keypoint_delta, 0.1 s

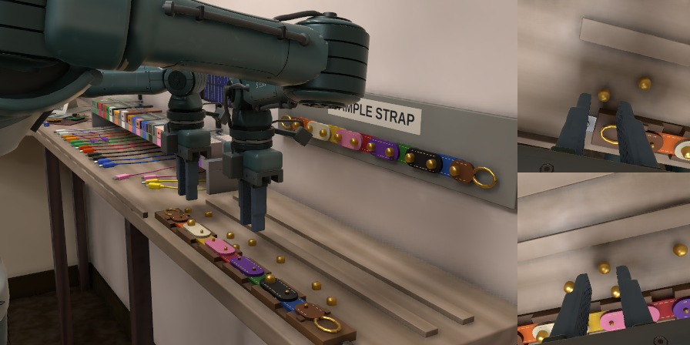R -11 326 944, 0 100 0, 50 0 -87, 26. L -133 325 1109, -1 100 0, 50 1 -87, 26. Base. Camera 359, 0 25 97, 100 0 0

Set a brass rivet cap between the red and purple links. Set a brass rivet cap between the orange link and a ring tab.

R499516499 L499516499500500500500500500 B500500500
